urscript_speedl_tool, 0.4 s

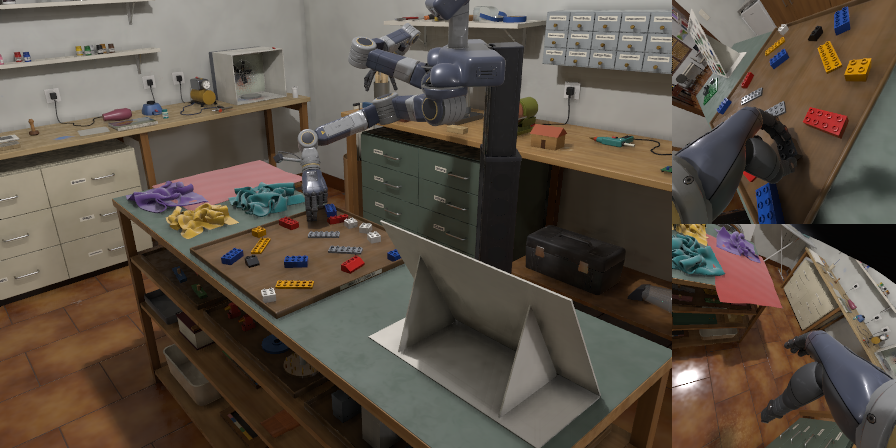R 170 397 2351, 0 100 0, -99 0 13, 96, tips 15 -12 123, 21 106 124, 4 106 125, -13 107 122, -28 104 102. L -112 670 1667, 0 100 0, -14 0 99, 26, tips 16 -26 124, 23 -67 125, 6 -67 125, -10 -40 63, -21 -40 56. Base. Camera 707, -2 39 92, 100 5 0

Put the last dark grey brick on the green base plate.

speedl(in_tool([0.000, -0.001, -0.001, 0.00, 0.00, 0.00]), a=5) # right
rq_move(0) # right
set_thumb([0.000, 0.000, 0.000]) # right
set_index([0.000, 0.000, 0.000]) # right
set_middle([0.000, 0.000, 0.000]) # right
set_ring([0.000, 0.000, 0.000]) # right
set_little([0.000, 0.000, 0.000]) # right
speedl(in_tool([-0.094, -0.164, -0.088, 0.00, 0.01, -0.04]), a=5) # left
rq_move(225) # left
set_thumb([0.000, 0.000, 0.000]) # left
set_index([0.001, 0.003, 0.001]) # left
set_middle([0.000, 0.000, 0.000]) # left
set_ring([0.000, -0.001, -0.007]) # left
set_little([-0.001, 0.000, -0.005]) # left
set_base([0.000, 0.000, 0.000])
